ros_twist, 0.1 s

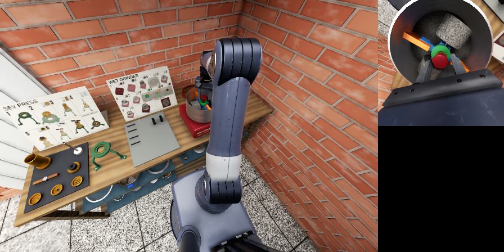R 543 -137 237, 0 0 -100, 54 84 0, 48. Base. Camera 10 131 757, 55 -18 -81, -31 -95 0

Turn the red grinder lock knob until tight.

twist: {linear: {x: -0.006, y: 0.001, z: -0.003}, angular: {x: 0.00, y: 0.00, z: 0.00}}
gripper: {position: 0.008}
cmd_vel: {linear: {x: 0.000, y: 0.000}, angular: {z: 0.00}}
